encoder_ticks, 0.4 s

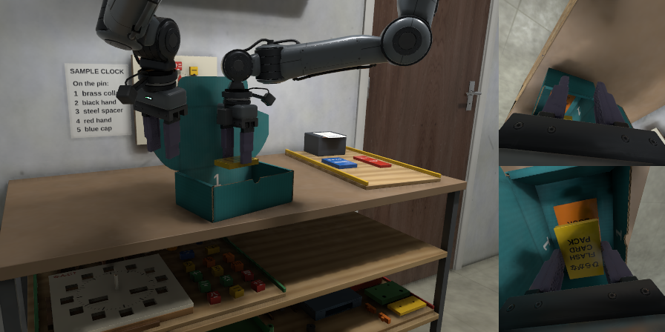R joints 3 -1 -47 84 -21 -87 -34, 297 59 118, 0 0 -100, -98 -20 0, 57. L joints -40 18 6 124 -47 -60 -8, 226 259 166, 23 -10 -97, 88 45 16, 40. Torso joints 673. Base. Camera -531 490 314, 85 -48 -23, -49 -87 1
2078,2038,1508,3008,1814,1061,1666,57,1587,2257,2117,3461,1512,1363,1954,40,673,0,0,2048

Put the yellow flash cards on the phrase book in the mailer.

2111,2039,1474,2897,1836,1158,1676,51,1587,2257,2118,3461,1511,1364,1954,40,673,0,0,2048
